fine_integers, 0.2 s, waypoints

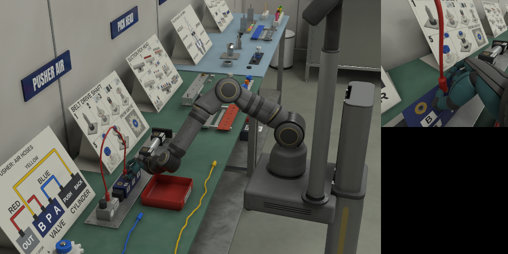R 618 199 59, 70 35 -62, 48 -87 6, 16, tips 14 19 91, 14 58 92, 5 37 56. Camera -167 1662 1058, 30 -84 -44, -94 -33 -2
61848,19896,5946,-25916,-7075,-12765,1564,1366,1908,9078,1438,5774,9179,513,3689,5631

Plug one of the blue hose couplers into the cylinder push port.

61771,19914,5894,-25907,-7066,-12771,1551,1366,2008,9078,1423,5889,9150,513,3689,6131
